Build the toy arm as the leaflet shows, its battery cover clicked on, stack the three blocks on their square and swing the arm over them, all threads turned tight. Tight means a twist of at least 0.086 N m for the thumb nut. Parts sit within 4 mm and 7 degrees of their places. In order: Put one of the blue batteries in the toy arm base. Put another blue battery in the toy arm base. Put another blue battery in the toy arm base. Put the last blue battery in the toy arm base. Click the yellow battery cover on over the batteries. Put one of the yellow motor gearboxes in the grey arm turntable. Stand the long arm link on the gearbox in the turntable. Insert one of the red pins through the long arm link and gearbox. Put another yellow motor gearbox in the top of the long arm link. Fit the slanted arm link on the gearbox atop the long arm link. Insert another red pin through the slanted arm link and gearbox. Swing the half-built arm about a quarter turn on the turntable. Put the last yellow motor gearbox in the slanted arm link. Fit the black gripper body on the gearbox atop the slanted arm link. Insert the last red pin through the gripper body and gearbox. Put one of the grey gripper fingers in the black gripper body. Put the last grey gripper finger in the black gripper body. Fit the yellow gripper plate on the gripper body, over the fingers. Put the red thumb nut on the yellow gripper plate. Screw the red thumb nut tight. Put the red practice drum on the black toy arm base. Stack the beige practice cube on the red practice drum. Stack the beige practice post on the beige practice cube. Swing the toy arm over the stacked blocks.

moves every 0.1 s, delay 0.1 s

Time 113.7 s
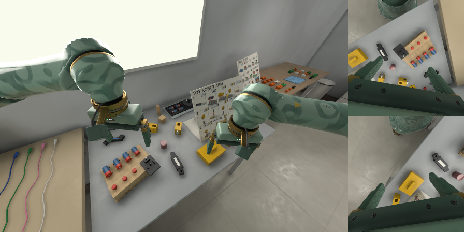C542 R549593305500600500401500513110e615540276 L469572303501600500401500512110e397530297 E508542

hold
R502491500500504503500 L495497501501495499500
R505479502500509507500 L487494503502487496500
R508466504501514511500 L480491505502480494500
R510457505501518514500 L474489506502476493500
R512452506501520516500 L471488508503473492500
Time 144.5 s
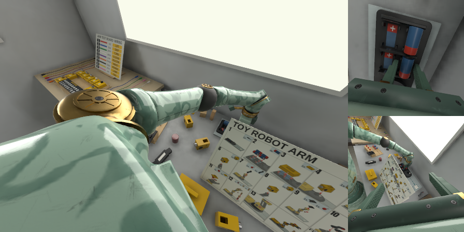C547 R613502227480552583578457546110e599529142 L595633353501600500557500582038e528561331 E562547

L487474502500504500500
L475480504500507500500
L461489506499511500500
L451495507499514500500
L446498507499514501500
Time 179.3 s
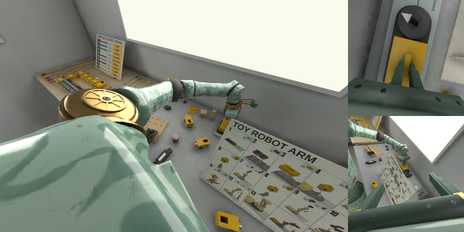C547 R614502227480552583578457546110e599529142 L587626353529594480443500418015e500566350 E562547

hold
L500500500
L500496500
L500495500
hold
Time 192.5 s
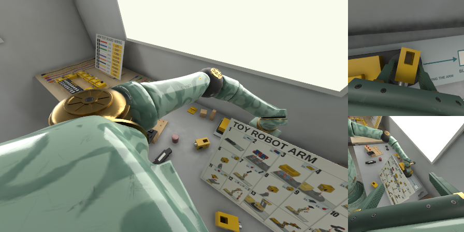C547 R613502227480552583578457546110e599529142 L613628337532592522557500418053e529548334 E562547

hold
hold
L496487497
L491475494
L489468494
L488467494499499501500
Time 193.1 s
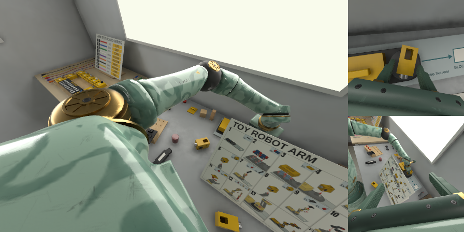C547 R613502227480552583578457546110e599529142 L610621335533592522557499418053e527544336 E562547

L487462494497499503500
L485456495495498504500
L483451495494498505500
L482450496494498506500
L482449496494498506500e488467503
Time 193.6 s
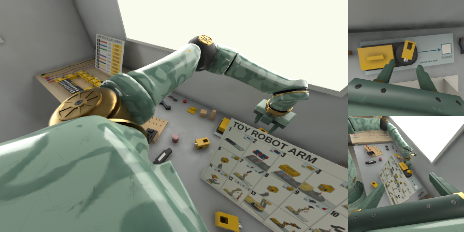C547 R613502227480552583578457546110e599529142 L602598332527595516559497419053e521530342 E562547

L481449495494497506500
L476450494493497507500
L470455492492498507500
L461464492493497507500
L453474490493497508500
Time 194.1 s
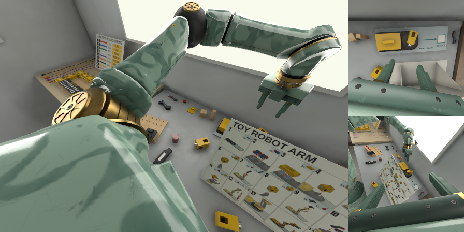C547 R613502227480552583578457546110e599529142 L589573329516599505563493423053e512514345 E562547

L448485489493497508500
L446494489494498507500
L445498488494498507500
L444499488494497507500
L445499488494497507500
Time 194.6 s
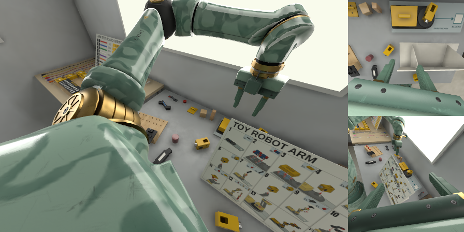C547 R613502227480552583578457546110e599529141 L561568323504600494567493426053e493511352 E562547

L444499488494498507500
L445499488494498507500
L445502488494497507500e461508505
L447509489493497508500e463514504
L450518489493498508500e466522504
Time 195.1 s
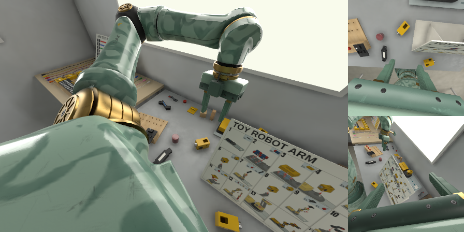C547 R613502227480552583578457546110e599529142 L531569316494598483572493431053e472515357 E562547

L459530490494498508500e475524503
L467539492494498509500e482523503
L474545494494498508500e489522502
L480547495495498507500e493517502
L483549495495498507500e499516502
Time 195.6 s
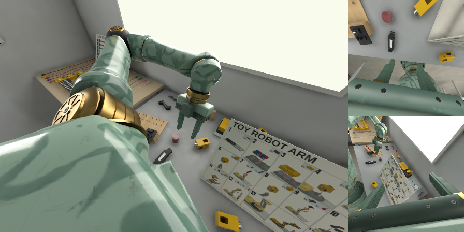C547 R613502227480552583578457546110e599529142 L513589312481594472575496434053e459528359 E562547

L484549495495497507500e500521502
L485547496496497506500
L485544497496498505500
L488534497497499504500e502515501
L492523498498499502500
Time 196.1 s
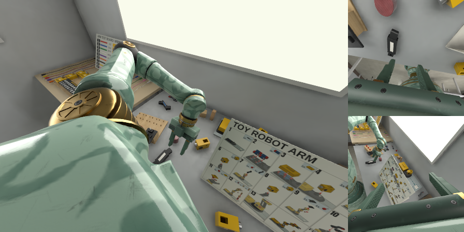C547 R613502227480552583578457546110e599529141 L504615310471588462578499438053e460538360 E562547

L496512499
L499503500500500500500
hold
hold
hold
L499500499 B496506499
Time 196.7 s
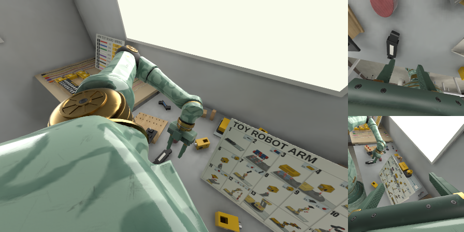C547 R613502227480552583578457546110e599529142 L503620310470587461579500438053e461541360 E562547

B490516498
B485523497
B484524497
B487520498
B493511499
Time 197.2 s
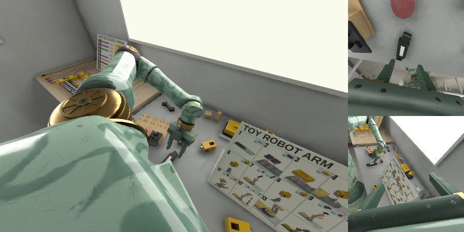C547 R613502227480553583578457546110e600529141 L503620309470587461579499438053e462541359 E562547

hold
hold
hold
hold
hold
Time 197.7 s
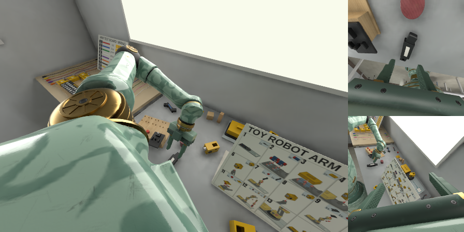C547 R613502227480552583578457546110e599529142 L503620309470587461579500438053e461541360 E562547

hold
L498503499
L496506499501501500500
L497505500
hold
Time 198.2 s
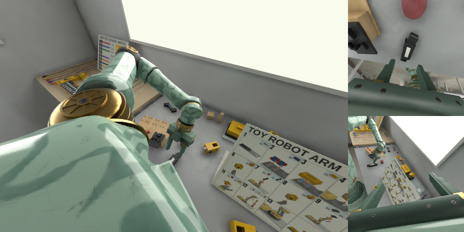C547 R613502227480552583578457546110e599529142 L502621309469587461579500438053e461541360 E562547

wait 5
L499500500
hold
hold
hold
L499511498
L499522497
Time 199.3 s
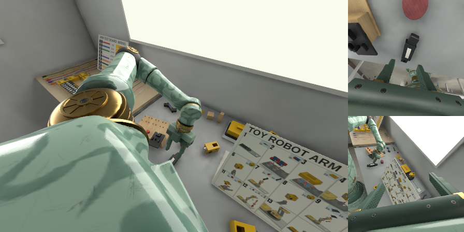C547 R613502227480552583578457546110e599529142 L502622309469587462578500438053e461541360 E562547

L499526496500499500500
L499526496
L498521496
L497516495e502511499
L496513494
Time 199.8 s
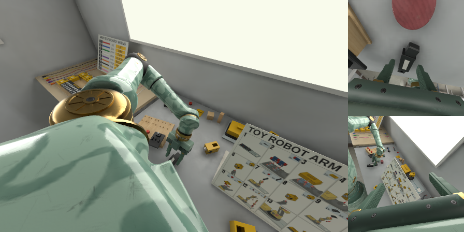C547 R613502227480552583578457546110e599529142 L501635307469587462579501438053e467547360 E562547

L495511495
L497506497
hold
hold
L500500500500500500460
